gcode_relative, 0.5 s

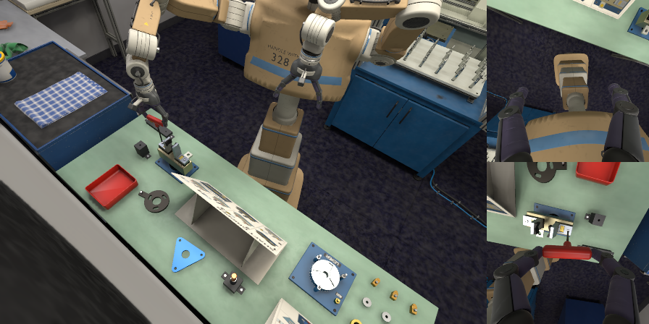R 410 -457 257, 0 1 -100, -17 -99 -1, 73, tips 0 -47 146, 0 43 147. L 281 38 416, 0 0 -100, 0 -100 0, 126, tips 0 75 146, 0 -74 147. Base. Camera 989 41 1004, -56 -13 -82, -31 95 6

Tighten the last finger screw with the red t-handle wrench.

T1 G91 G1 X-0.1 Y0.1 Z-0.1 A0.0 B0.1 C7.8 S58.1
